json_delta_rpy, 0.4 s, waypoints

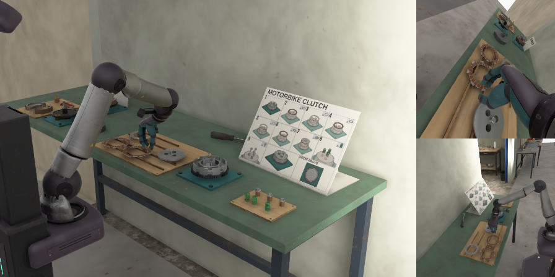R 509 140 58, 0 0 -100, 6 100 0, 23, tips 15 28 124, 24 66 125, 6 67 125, -10 40 65, -21 39 59. Base. Camera -635 -1314 787, 66 66 -36, 70 -71 0

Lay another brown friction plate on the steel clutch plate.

{"arm": {"position": {"x": -1.9, "y": 25.9, "z": -23.2}, "rotation": {"roll": 0.0, "pitch": 0.0, "yaw": 2.5}, "grip": 0.28, "thumb": {"thumb_x": 0.0, "thumb_y": -2.2, "thumb_z": 0.1}, "index": {"index_x": 0.0, "index_y": 1.0, "index_z": 0.0}, "middle": {"middle_x": -0.1, "middle_y": 1.9, "middle_z": 0.3}, "ring": {"ring_x": 0.0, "ring_y": 0.0, "ring_z": 1.0}, "little": {"little_x": 0.8, "little_y": -0.3, "little_z": 0.7}}, "base": {"forward": -0.1, "left": 0.0, "turn_left": 0.0}}
